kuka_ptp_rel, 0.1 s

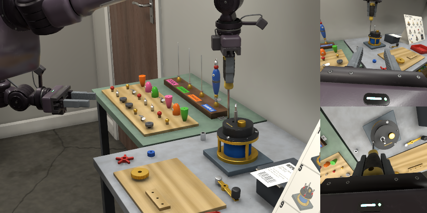R joints 118 57 -124 82 -82 16 -22, 516 -413 236, 0 0 -100, -72 -69 0, 33. L joints -28 31 -38 121 -13 11 1, 298 -77 159, 50 -87 1, -87 -50 0, 49. Torso joints 780. Base. Camera -629 -1207 693, 69 63 -36, 67 -75 -4

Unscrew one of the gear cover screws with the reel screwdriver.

R: PTP_REL {A1 0.35, A2 -0.04, A3 -0.47, A4 0.32, A5 0.29, A6 0.13, A7 12.69}
R: GRIP(0.0)
